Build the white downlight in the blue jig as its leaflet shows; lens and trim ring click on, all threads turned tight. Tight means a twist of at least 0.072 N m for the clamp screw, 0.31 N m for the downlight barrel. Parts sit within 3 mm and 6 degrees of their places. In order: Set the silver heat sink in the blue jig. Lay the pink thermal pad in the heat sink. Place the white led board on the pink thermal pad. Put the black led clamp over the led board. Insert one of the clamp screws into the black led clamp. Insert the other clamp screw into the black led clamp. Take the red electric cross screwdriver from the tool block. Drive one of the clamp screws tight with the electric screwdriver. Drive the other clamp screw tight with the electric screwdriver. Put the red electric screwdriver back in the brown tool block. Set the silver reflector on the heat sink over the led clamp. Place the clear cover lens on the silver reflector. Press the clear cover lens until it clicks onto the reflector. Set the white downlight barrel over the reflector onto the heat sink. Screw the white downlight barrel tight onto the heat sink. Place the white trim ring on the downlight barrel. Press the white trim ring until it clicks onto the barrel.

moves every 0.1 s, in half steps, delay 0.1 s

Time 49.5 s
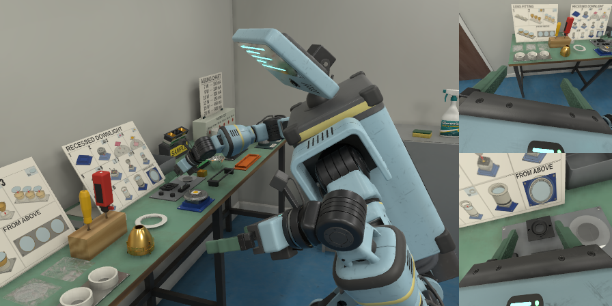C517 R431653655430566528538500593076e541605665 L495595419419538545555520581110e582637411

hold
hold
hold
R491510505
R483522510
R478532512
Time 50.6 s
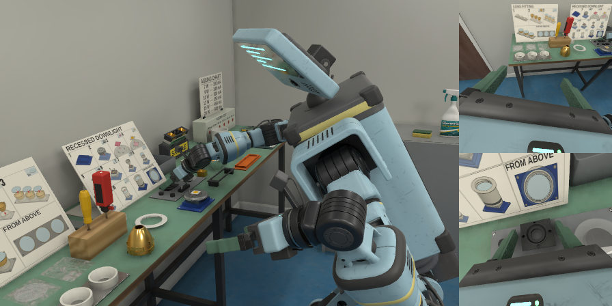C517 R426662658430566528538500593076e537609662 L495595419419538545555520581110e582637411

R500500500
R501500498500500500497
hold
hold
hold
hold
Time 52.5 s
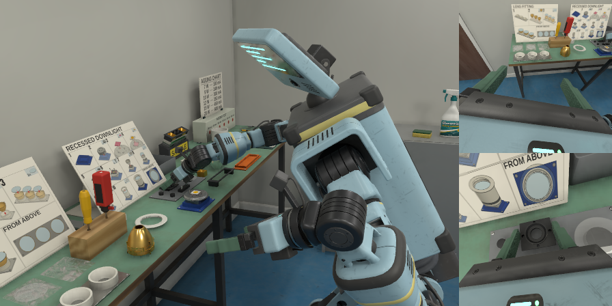C517 R426662658431566529538500592064e537609661 L495595419419538545555520581110e582637411

R510444472
R522438446
R537440431
R550454426
R563466426
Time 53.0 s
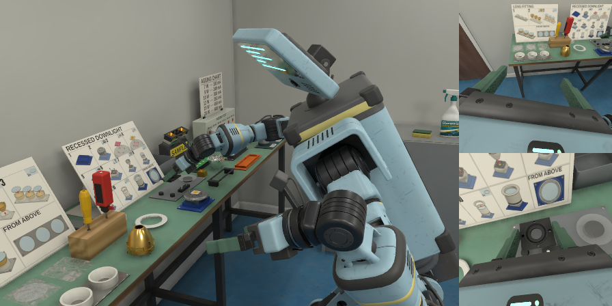C517 R432648646430566529538500592064e539605664 L495595419419538545555520581110e582637411

R570474430
R576486432
R580494433e514498508
R581504436
R575512444
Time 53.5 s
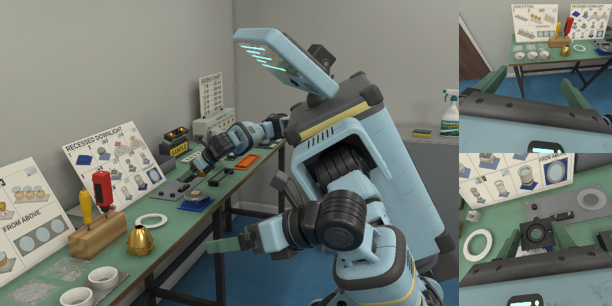C517 R451642627430565529538500592064e543604667 L495595419419538545555520581110e582637411

R559520457
R537518472
R518514484
hold
hold
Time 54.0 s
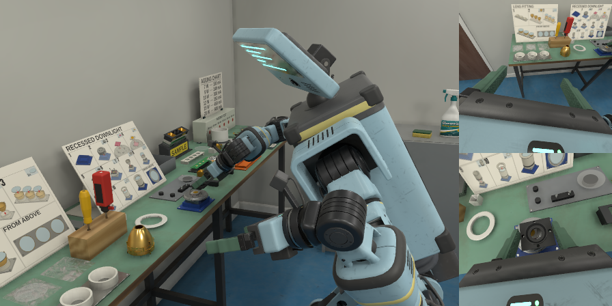C517 R462646619430566529538500592064e544607667 L495595419419538545555520581110e582637411

hold
hold
R485506494
R473512487
R477518488499502502500
R486518492
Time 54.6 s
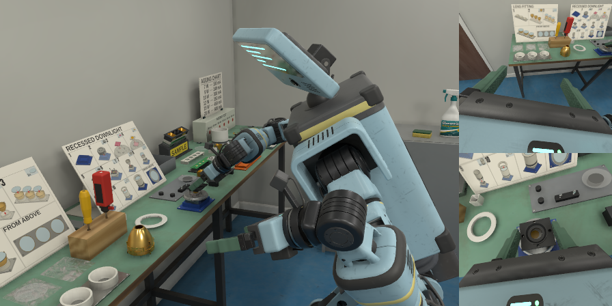C517 R459648617430566529539500592064e542608665 L495595419419538545555520581110e582637411

R495520496
R500518500
R499512502
hold
hold
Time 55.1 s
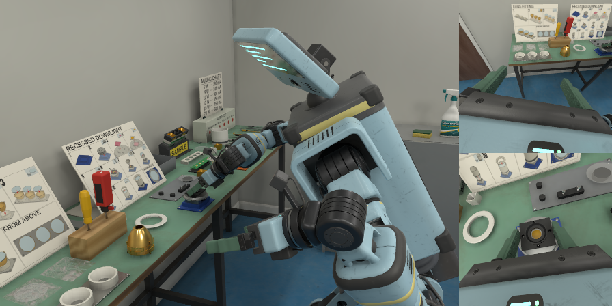C517 R457652617430565529539501592064e541611663 L495595419419538545555520581110e582637411

hold
R501500498500500500512
hold
hold
hold
R502490501
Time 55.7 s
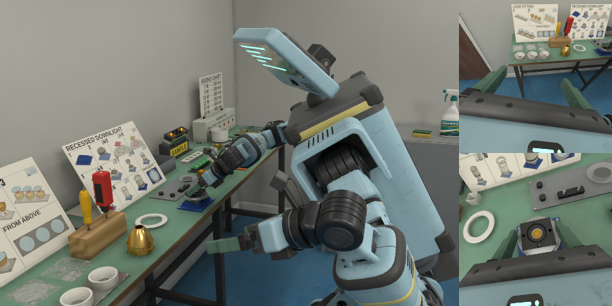C517 R458652617430565529539501592076e541611663 L495595419419538545555520581110e582637411

R502472501
R494462508499500493500
R487464521492500482500
R479476530490500472500
R475490533488500467500
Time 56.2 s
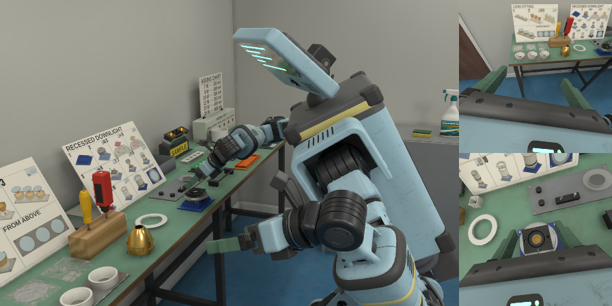C517 R456645619436572527539501592076e540607664 L495595419419538545555520581110e582637411

R474502532486498466460
R473506534486498466460
R474512537486500466460
R477518540486500466461
R482520544486500466500
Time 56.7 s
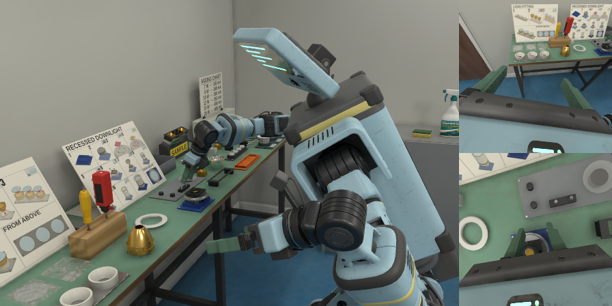C517 R449646629462591516539500592036e535601662 L495595419419538545555520581110e582637411

R486520548486500466500
R489520552488500467500
R493518553488500467500
R493516547490500472500
R496512535493500480500
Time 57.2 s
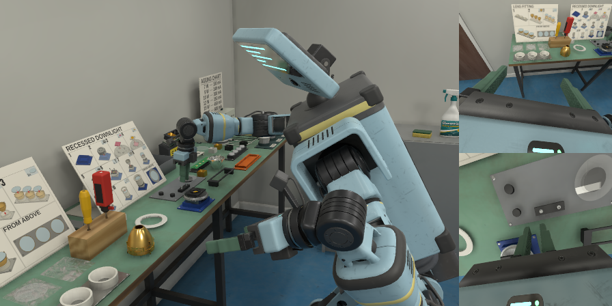C517 R446651642492600503539500592019e527600656 L495595419419538545555520581110e582637411

R498506521496500488500
hold
hold
R502500501500500500500
hold
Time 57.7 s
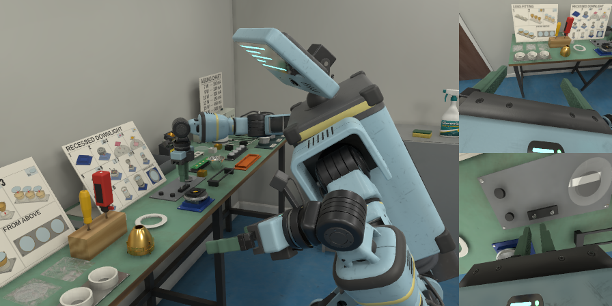C517 R446653646500600500538500592019e522599652 L495595419419538545555520581110e582637411

hold
hold
R495510502
R489522506
R487530505
R487532505
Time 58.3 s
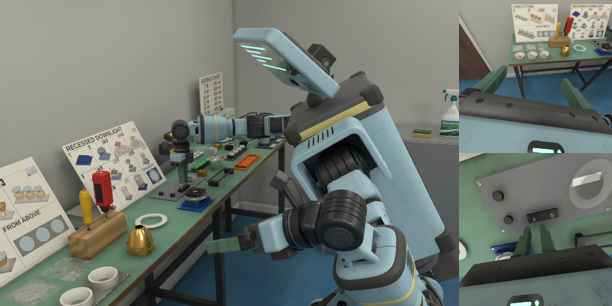C517 R445656647500600500539500592019e522600651 L495595419419538545555520581110e582637411

R492528503
R496522500
hold
R499504502
hold
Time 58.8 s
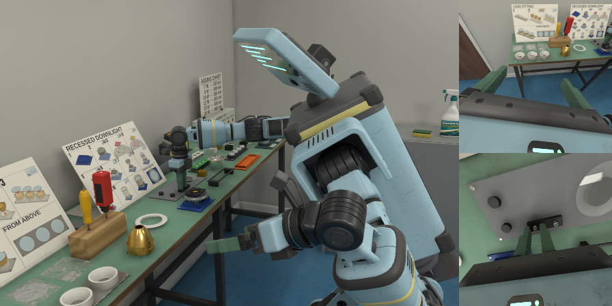C517 R443661647500600500538500592019e520602648 L495595419419538545555520581110e582637411

R500500500500500500497
hold
R500500500500500500497
hold
R500500500500500500497
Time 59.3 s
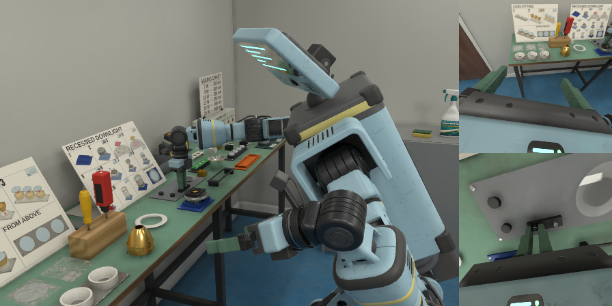C517 R443661647500600500538500592013e520602648 L495595419419538545555520581110e582637411

hold
R500500500500500500497
hold
hold
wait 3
R500482500e502488505
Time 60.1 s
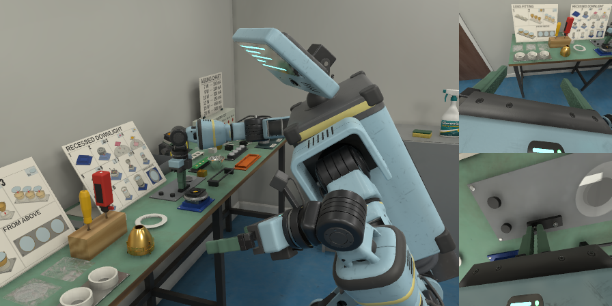C517 R443661647500600500538500592008e520602648 L495595419419538545555520581110e582637411

R504464495e504478512
R517452475
R530450449
R536448433
R536450424
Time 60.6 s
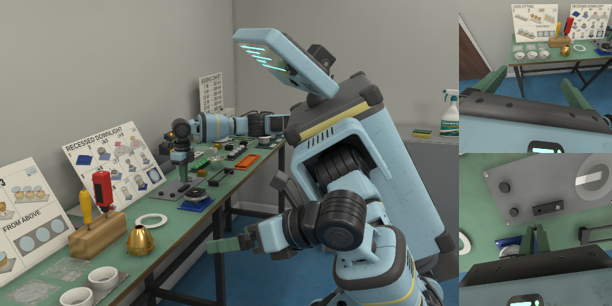C517 R447651640500600500538500592008e522598652 L495595419419538545555520581110e582637411

R534454417
R532462413
R530484413
R527502414
R519514432e488506486
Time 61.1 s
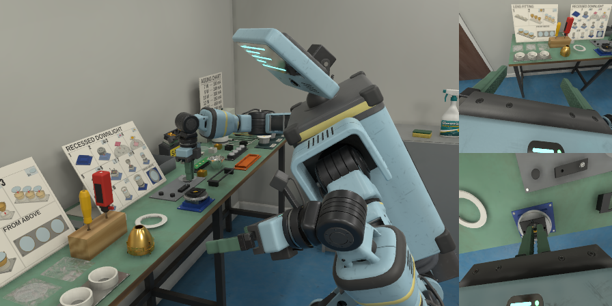C517 R456642618500600500538500592008e523597653 L495595419419538545555520581110e582637411

R510514454
R505508478
hold
hold
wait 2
R500510500
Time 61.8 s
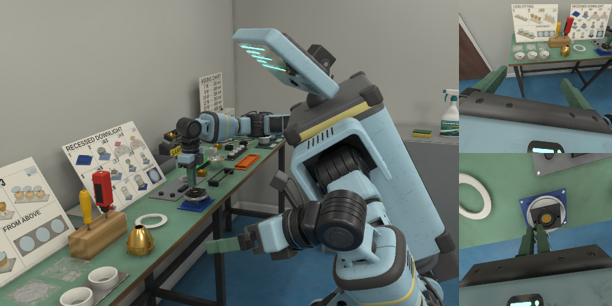C517 R458644609500600500538500592008e521598651 L495595419419538545555520581110e582637411

R501518498
R503520499
R501516498
R500514500
R500512500
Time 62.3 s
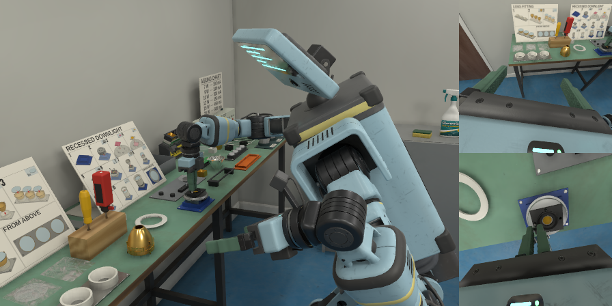C517 R458648609500600500538500592008e522600651 L495595419419538545555520581110e582637411

hold
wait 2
R500502500
R499498502
R499496502
hold
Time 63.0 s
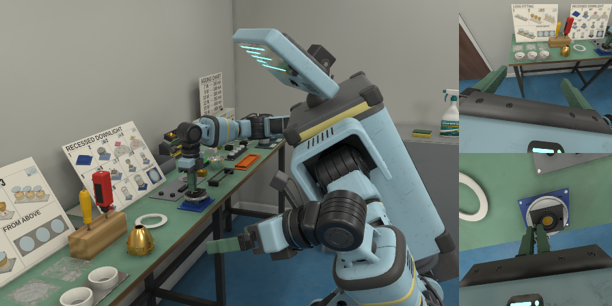C517 R458648609500600500538500592008e522601651 L495595419419538545555520581110e582637411

R500504500
R498510499
hold
R500502500
hold
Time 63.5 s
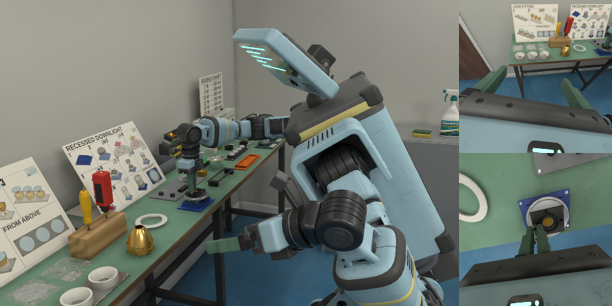C517 R458649609500600500538500592008e522601651 L495595419419538545555520581110e582637411

hold
R500504500
R500510500
R500512500
R500510500
hold
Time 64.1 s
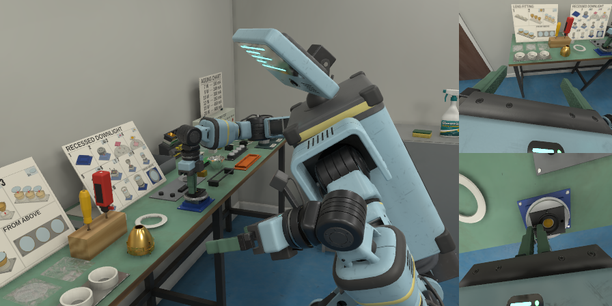C517 R458651609500600500538500592008e522602651 L495595419419538545555520581110e582637411

R500504500500500500508
hold
hold
hold
R500500500500500500503
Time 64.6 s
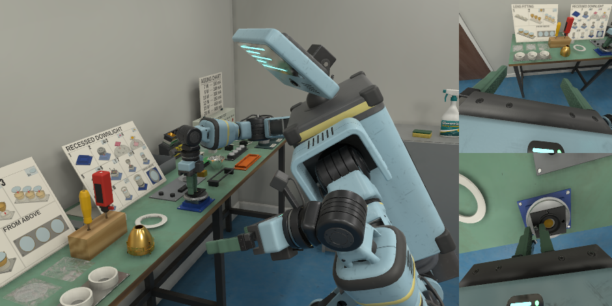C517 R458651609500600500538500592016e522602651 L495595419419538545555520581110e582637411

R501486503
R498468510
R493462543
R486470574
R484486595
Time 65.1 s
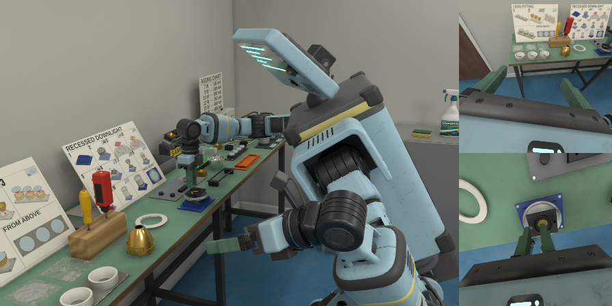C517 R457645615500600500538500592019e523600652 L495595419419538545555520581110e582637411

R484500602
R484516602
R483526599e514494514
R482532596
R480530589
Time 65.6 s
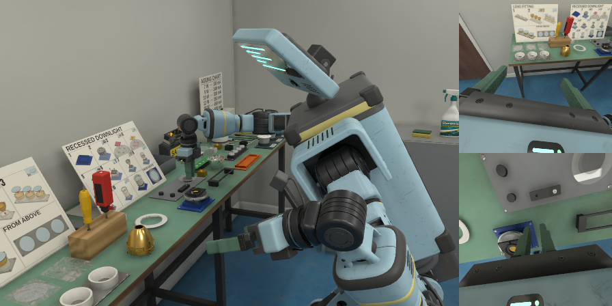C517 R453648642500600500538500592019e528598657 L495595419419538545555520581110e582637411

R483524567
R487514547
R493506523
hold
hold
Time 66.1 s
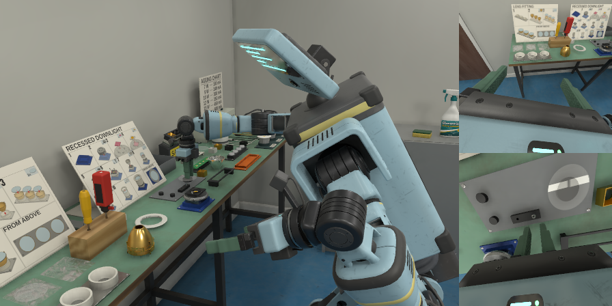C517 R450653655500600500538500592019e527598656 L495595419419538545555520581110e582637411

hold
hold
R495510502
R490520504
R487528505
R487530505
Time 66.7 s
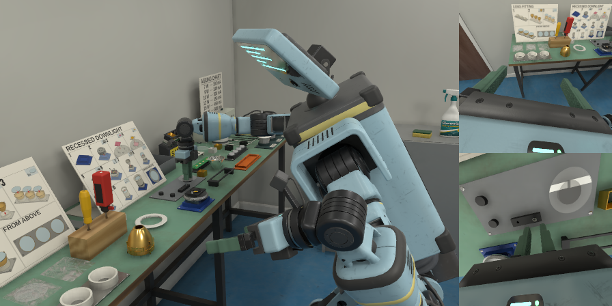C517 R448655656500600500538500592019e525599655 L495595419419538545555520581110e582637411

R492528503
R497522501
R500512500
hold
hold
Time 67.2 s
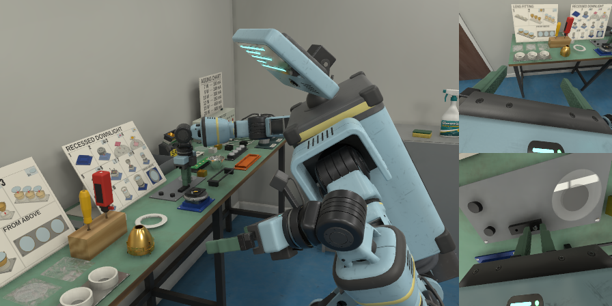C517 R447661656500600500538500592019e524601653 L495595419419538545555520581110e582637411

R500500500500500500497
hold
R500500500500500500497
hold
R500500500500500500497
hold
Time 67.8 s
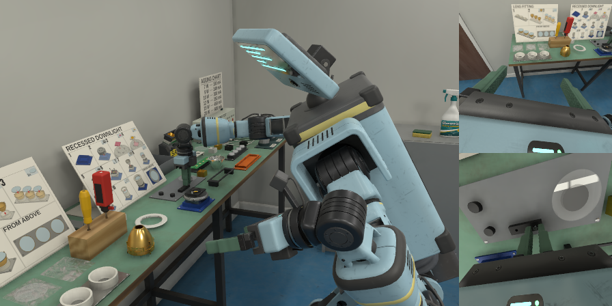C517 R447661656500600500538500592013e524601653 L495595419419538545555520581110e582637411

R500500500500500500497
hold
hold
hold
R500480500
R502460494
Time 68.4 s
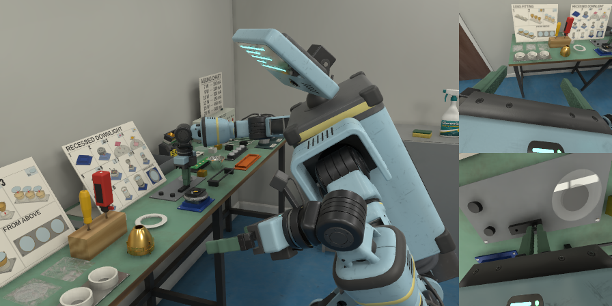C517 R447661656500600500538500592008e524601653 L495595419419538545555520581110e582637411

R517452464
R534460429
R544466410e526492526
R544468404
R547472403
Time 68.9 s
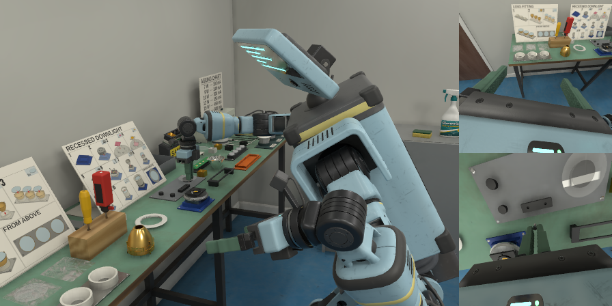C517 R452651644500600500538500592008e528599658 L495595419419538545555520581110e582637411

R547478407
R540484425
R528490449
R513496473
hold
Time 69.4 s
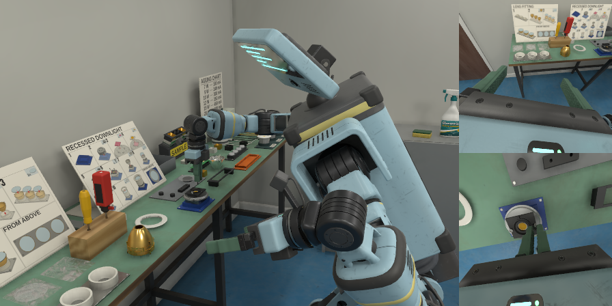C517 R463645623500600500538500592008e530599659 L495595419419538545555520581110e582637411

hold
R500500500
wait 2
R500508500
R499516502
R499518502
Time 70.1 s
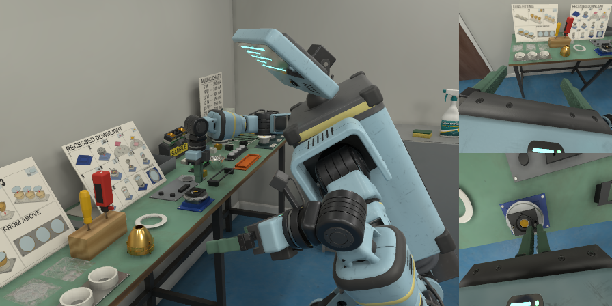C517 R463646622500600500538500592008e530599659 L495595419419538545555520581110e582637411

R499514502
R500512500
R500510500
R500506500
hold
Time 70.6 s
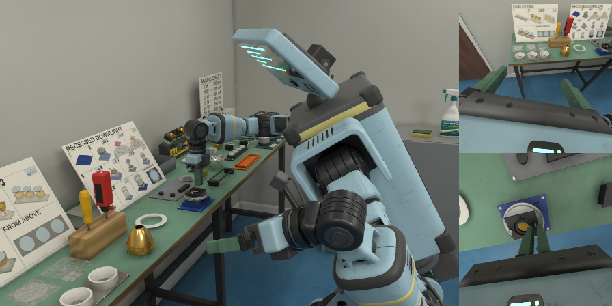C517 R463649622500600500538500592008e530601659 L495595419419538545555520581110e582637411

hold
R500504500
R500508500
R500512500
R500510500
R500506500
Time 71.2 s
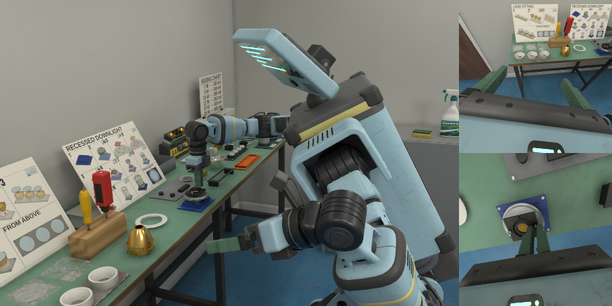C517 R463651622500600500538500592008e530601659 L495595419419538545555520581110e582637411

R498502499500500500508
hold
hold
R500502500
R500500500
R499484497501498503500
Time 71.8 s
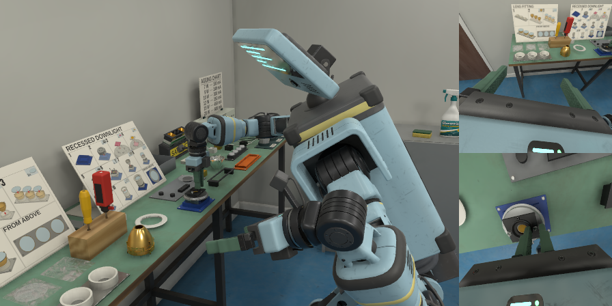C517 R463651622500600500538500592016e530602659 L495595419419538545555520581110e582637411

R499468493501496507500
R496464483503494519500
R494470474506490528500
R491472468507486535500e517490516
R490472468507486535500
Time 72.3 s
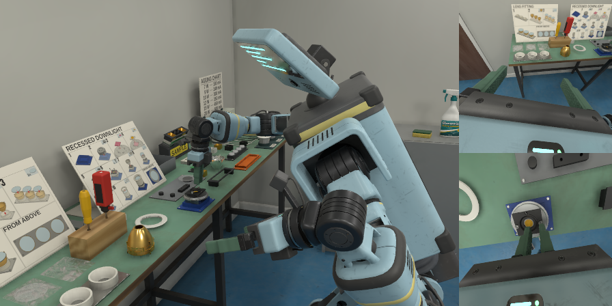C517 R462645618488599503534502594016e532600660 L495595419419538545555520581110e582637411

R490470468507486535500
R490472466505484535500
R492470466505484535500
R492470466507486535500
R492470466507486535500
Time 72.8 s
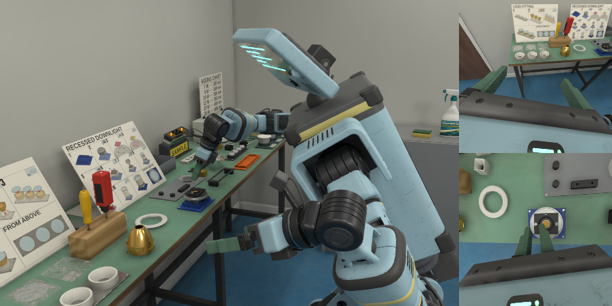C517 R459637610456589505519504598016e535599663 L495595419419538545555520581110e582637411

R492470466507486535500
R492468466507486535500
R492470466506486533500
R494476474505490526500
R497484481502492516500
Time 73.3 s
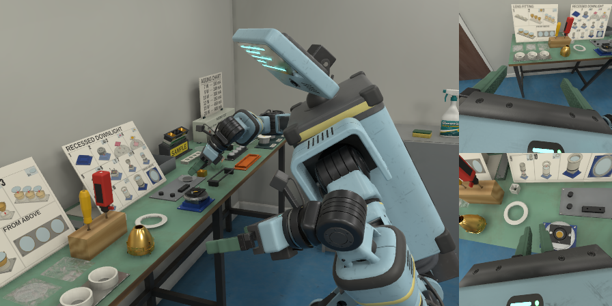C517 R457628600429570503505501600016e536600664 L495595419419538545555520581110e582637411

R500492489501496509500
hold
hold
hold
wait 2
L501500503500502500500e513492499
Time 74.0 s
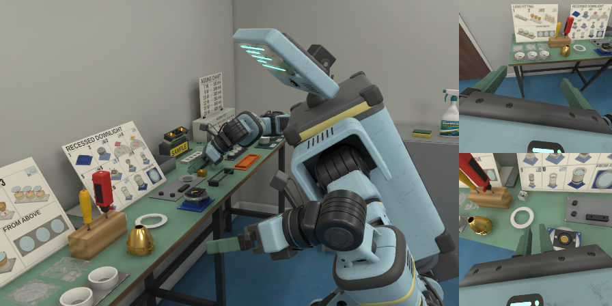C517 R457626598423564501502500600016e536601664 L495595419419538545555520581110e582637411

L503502503e527484498
L505502504500504500500e534478497
L504502506499504502500e538474496
L504500506499504502500e547466496
L504500506502504501500e547462496
